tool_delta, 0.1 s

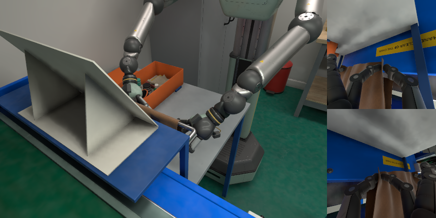R -150 555 654, 6 64 -77, 100 -1 8, 0, tips 0 -12 143, 23 90 138, 0 5 143, -23 92 138. L 20 564 518, -75 64 -17, 22 1 -97, 1, tips 0 12 144, 23 -99 132, 0 -6 144, -23 -99 132. Base. Camera 711, -3 61 79, 100 5 0

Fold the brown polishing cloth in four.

Rt500504499i500493504m500494498r500496502 L500500500500500500499t500495498i500506505m500506497r500506505 B500500500
